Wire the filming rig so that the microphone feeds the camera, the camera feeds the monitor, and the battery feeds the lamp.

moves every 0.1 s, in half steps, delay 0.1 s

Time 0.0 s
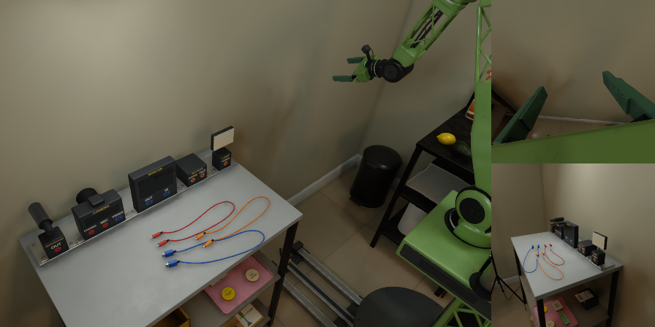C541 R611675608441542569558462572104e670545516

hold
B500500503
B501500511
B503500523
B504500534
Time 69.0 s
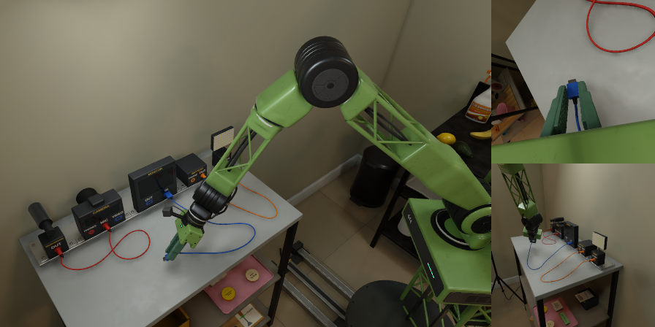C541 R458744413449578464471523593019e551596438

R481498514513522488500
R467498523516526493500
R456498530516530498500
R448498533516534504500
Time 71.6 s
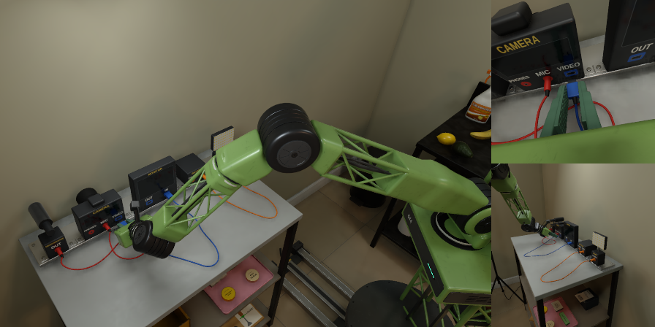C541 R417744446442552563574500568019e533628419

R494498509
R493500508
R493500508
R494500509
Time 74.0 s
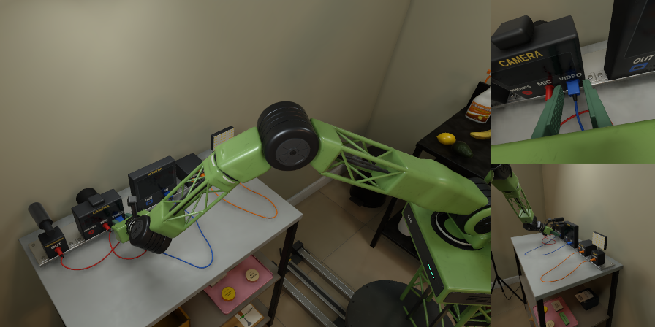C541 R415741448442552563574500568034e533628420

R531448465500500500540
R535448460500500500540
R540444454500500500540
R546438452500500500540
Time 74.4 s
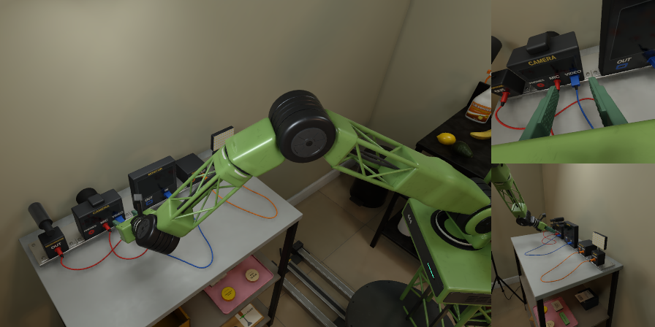C541 R422730440442552563573500568061e539618416

R545444453500500500536
R538454459
R526468472
R516478483
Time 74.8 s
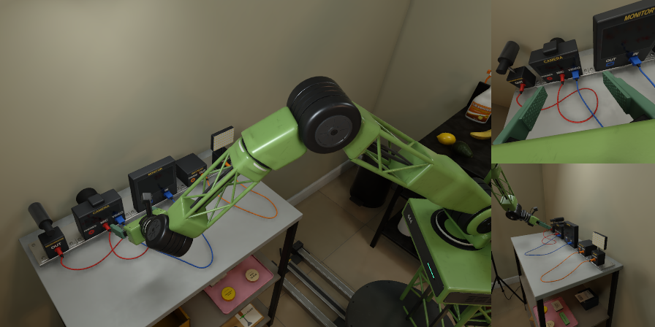C541 R431719430442552563573500568104e547606410

R506492491
hold
hold
hold
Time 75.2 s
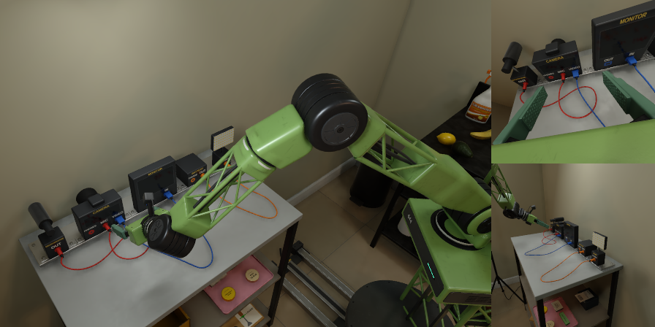C541 R432717429442552563573500568104e549603409

hold
hold
hold
hold
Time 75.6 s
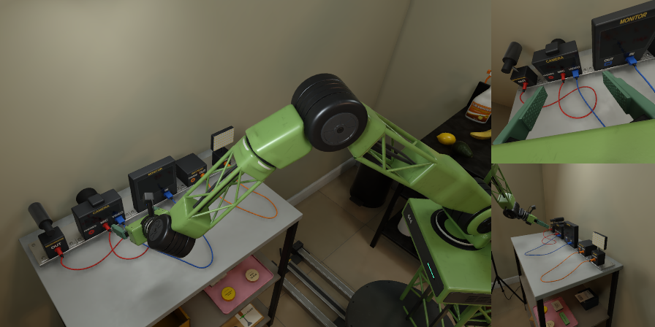C541 R432717429442552563573500568104e549603409

hold
hold
hold
hold
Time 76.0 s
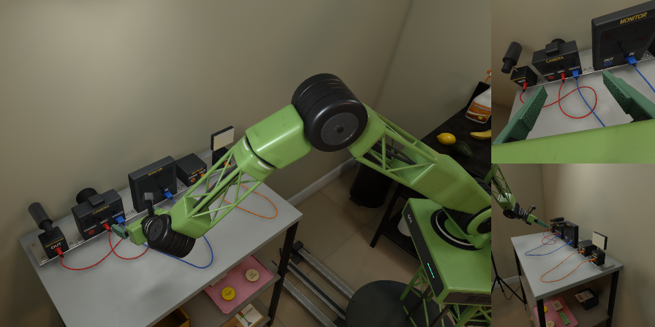C541 R432717429442552563573500568104e549603409

done
